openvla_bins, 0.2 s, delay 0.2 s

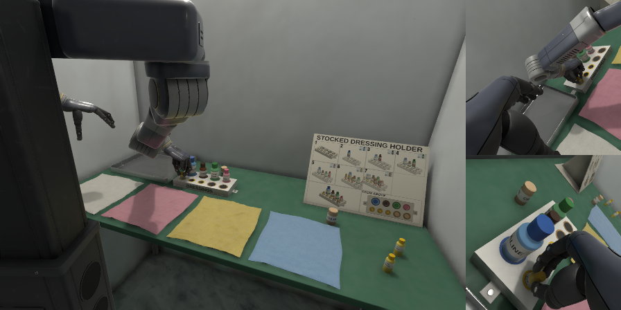R -231 82 1102, 0 95 31, 100 2 -7, 11, tips 15 32 124, 24 58 125, 7 58 125, -10 43 56, -22 41 51. L -506 -89 891, 17 85 50, -76 44 -48, 96, tips 15 12 123, 21 -106 124, 4 -106 125, -13 -107 122, -28 -104 102. Base. Camera 541, 3 -93 -36

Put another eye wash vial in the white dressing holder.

128 128 128 128 128 128 80 128 127 128 128 131 128 128 130 128 128 127 131 128 127 131 128 128 128 128 128 128 255 128 128 128 128 128 128 128 128 128 128 128 128 128 128 128 128 128 128
